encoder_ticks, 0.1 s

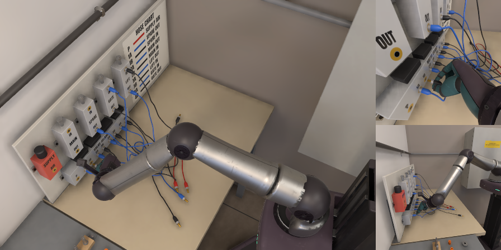R joints 4 74 18 63 92 -59 -4, 748 -88 64, 60 -14 -79, -23 -97 0, 2, tips 16 34 125, 16 59 125, 7 45 64, -10 42 57, -22 42 52. Torso joints 789. Base. Camera 245 507 1280, 16 -57 -80, -96 -27 0
2098,2891,2257,2764,3093,1373,1998,2,16,34,125,16,59,125,7,45,64,-10,42,57,-22,42,52,789,0,0,2048

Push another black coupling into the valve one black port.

2100,2900,2265,2736,3110,1363,1970,0,17,42,122,17,51,123,7,45,64,-10,42,57,-21,42,51,789,0,0,2048
